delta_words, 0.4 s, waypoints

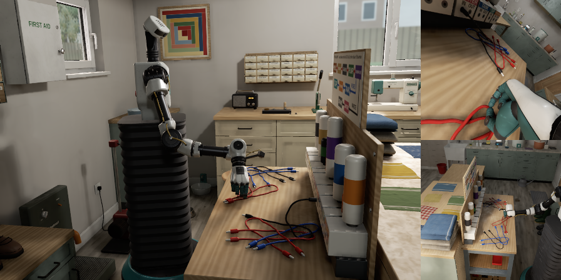R 122 578 1404, 0 100 0, 0 0 -100, 0, tips 17 36 108, 19 52 109, 7 44 65, -10 42 58, -22 41 52. Base. Camera 593, -1 22 98, 100 4 0

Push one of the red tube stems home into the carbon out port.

R right 0 open 39t497473506i496533506m500500509r500498507l501499506 B500500500
